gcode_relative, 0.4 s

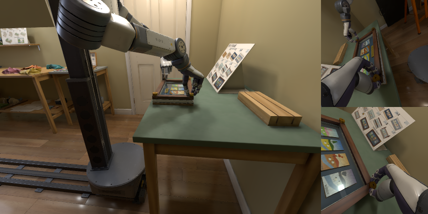R 479 -240 862, 0 1 -100, 92 40 0, 17, tips 13 30 124, 24 61 126, 7 63 125, -10 43 56, -22 42 51. L 383 133 861, 0 0 -100, -9 100 0, 17, tips 17 -30 124, 25 -61 126, 6 -62 125, -10 -43 56, -22 -42 51. Base. Camera 302 -887 1078, 4 92 -40, 100 -6 -3

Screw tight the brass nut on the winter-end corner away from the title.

T1 G91 G1 X0.0 Y0.0 Z0.0 A-0.1 B0.1 C-0.2 S21.9
T1 M100 (thumb) -4.5 -22.4 6.0
T1 M100 (index) 2.4 14.3 3.5
T1 M100 (middle) 0.3 14.3 4.3
T2 G91 G1 X0.0 Y0.0 Z0.0 A0.0 B0.0 C0.0 S1.9
T2 M100 (thumb) -1.6 -0.2 -0.2
T2 M100 (index) -0.3 1.6 -1.0
